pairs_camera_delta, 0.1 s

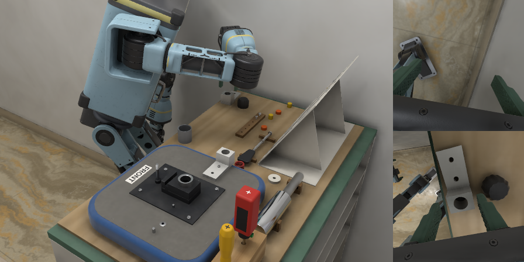R 129 -182 1627, 1 84 54, 87 26 -41, 56. L -212 175 2154, -3 79 61, 56 -49 67, 110. Base. Camera 1648, 0 -84 -54

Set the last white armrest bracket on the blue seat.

R: position x=-1 y=+3 z=+1 | L: position x=+0 y=+0 z=+0
